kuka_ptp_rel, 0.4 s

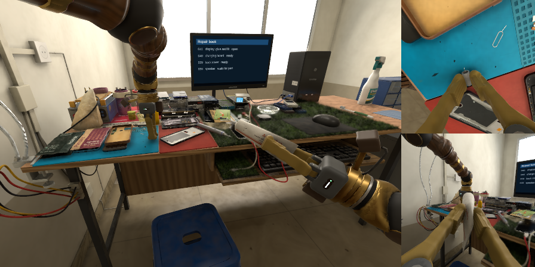R joints 66 14 71 64 46 -53 -140, 504 110 872, 11 96 27, 97 -5 -22, 10. L joints 90 6 -62 52 -107 67 74, 541 512 783, 0 0 -100, 78 63 0, 8. Torso joints 352. Camera 165 52 1031, 76 52 -40, 56 -83 -1

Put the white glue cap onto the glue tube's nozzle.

R: PTP_REL {A1 -0.28, A2 -0.13, A3 0.23, A4 -0.39, A5 -0.39, A6 -0.07, A7 0.22}
R: GRIP(8.1)
L: PTP_REL {A1 11.83, A2 -8.73, A3 6.65, A4 25.38, A5 11.82, A6 -10.61, A7 0.40}
L: GRIP(5.3)
SET_torso({t1 1.3})
